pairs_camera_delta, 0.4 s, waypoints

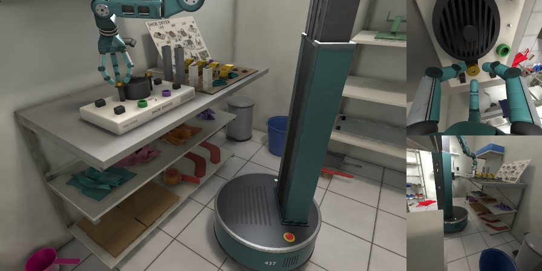R -305 -202 889, 10 94 32, 35 27 -90, 37, tips 0 -26 153, 23 13 153, -23 13 153. Base. Camera 1199, -2 -86 -50

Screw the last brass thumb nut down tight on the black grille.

position x=+1 y=+4 z=+2 rotation rx=+1.7 ry=-47.1 rz=-22.8 grip=-1 index index_x=+0 index_y=+0 index_z=+0 middle middle_x=+0 middle_y=+0 middle_z=+0
